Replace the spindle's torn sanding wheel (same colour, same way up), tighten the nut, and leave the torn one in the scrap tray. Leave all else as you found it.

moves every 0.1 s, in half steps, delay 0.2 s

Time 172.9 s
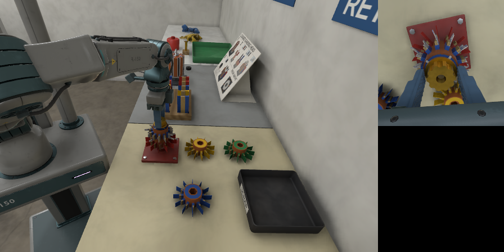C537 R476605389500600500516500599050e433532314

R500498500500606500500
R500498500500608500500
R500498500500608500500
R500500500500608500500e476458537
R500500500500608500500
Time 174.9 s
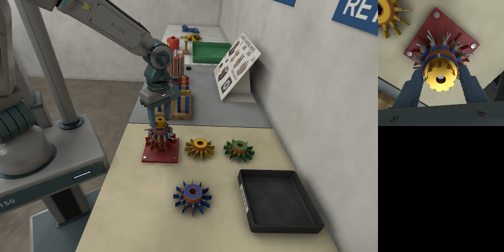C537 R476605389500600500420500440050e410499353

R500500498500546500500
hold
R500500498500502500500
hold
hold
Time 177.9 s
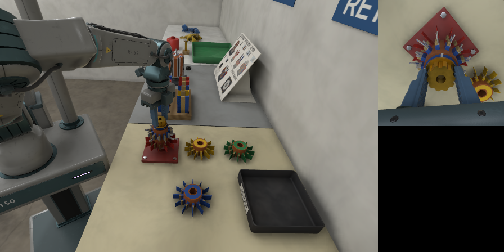C537 R476604389500600500553500585036e429524318

hold
hold
R498498498500500500500
hold
R498500500500502500514
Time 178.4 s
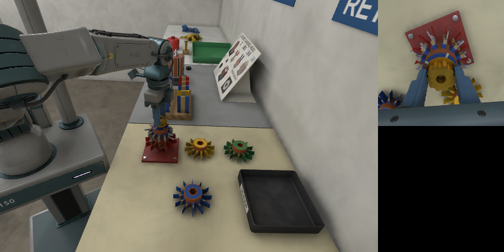C537 R476603389500600500528500596036e431529315

R500500500500516500500
R500500500500536500500
R498500500500562500500
R498500500500584500500e480464522
R500500500500596500500
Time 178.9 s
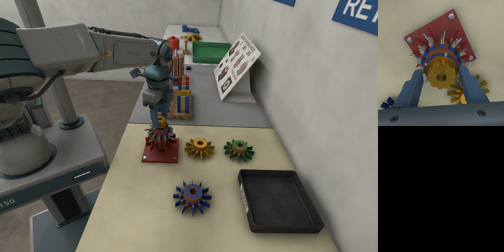C537 R476604389500600500545500589050e430527316

R500502500500598500500
R500502502500598500500e477462533
R498500500500596500500
R500500498500596500500
R500500500500598500500
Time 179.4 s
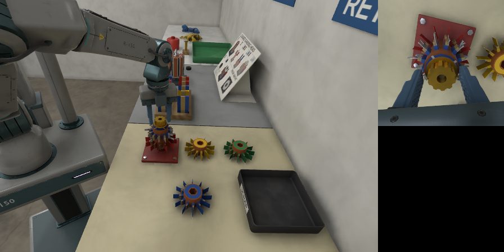C537 R476604389500600500598500521050e425517324

R500500502500598500500e478468539
R500500500500596500500
R500502498500596500500
R500500500500596500500
R500500500500586500500e485482532
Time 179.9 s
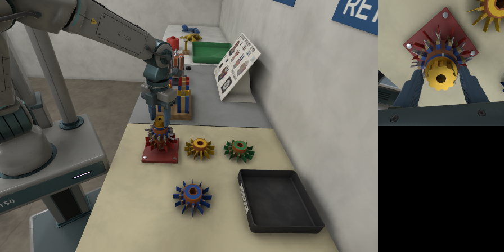C537 R476604389500600500577500437050e418508335

R500500500500570500500
R500500500500540500500
hold
hold
hold
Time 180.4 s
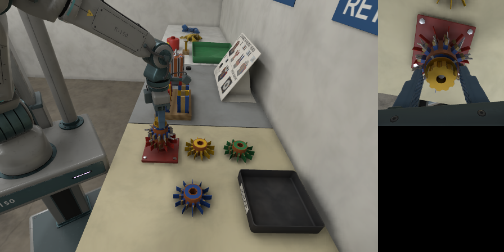C537 R476604389500600500528500404050e415503343

R498500498500482500460
R498500498500460500460
R500500500500430500464
R500498500500406500500e520524460
R500498500500394500500
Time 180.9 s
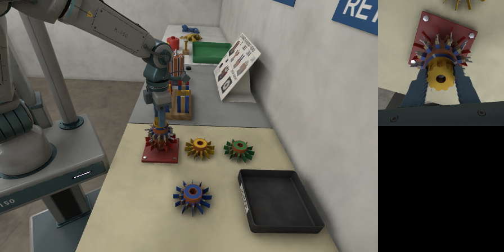C537 R476604389500600500547500412036e415504341

R500498500500392500500
R500498500500392500500e525534453
R500498500500394500500
R498498500500394500500
R498498500500392500500e527546457
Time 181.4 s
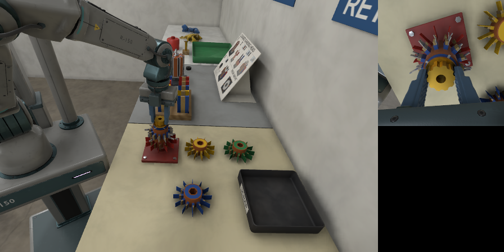C537 R476604389500600500599500490036e421511330

R500498500500392500500
R500496500502394502500
R498496500500406500500
R498496500500424500500e519536476
R498498500500454500500
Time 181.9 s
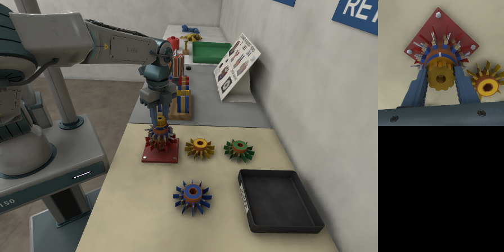C537 R476604389500600500564500577036e428523319

hold
hold
hold
R500498500500516500514
R500498500500536500500
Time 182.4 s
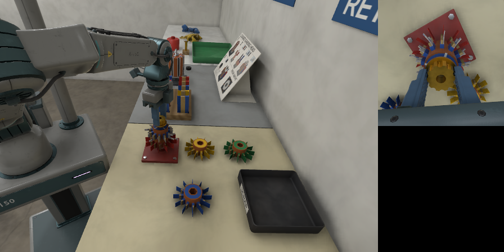C537 R476603389500600500540500592036e430528316

R498500500500562500500
R498502500500584500500
R500502500500596500500e479462530
R500500500500598500500
R500500500500596500500
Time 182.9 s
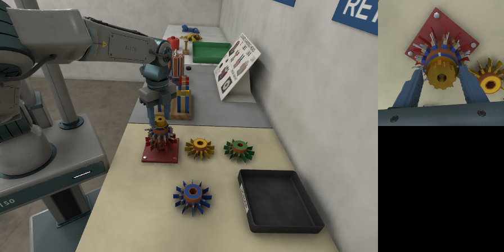C537 R476604389500600500580500560050e427521320

R500500500500596500500
R500502500500596500500e478468537
R500502500500596500500
R500500500500596500500
R500500500500598500500
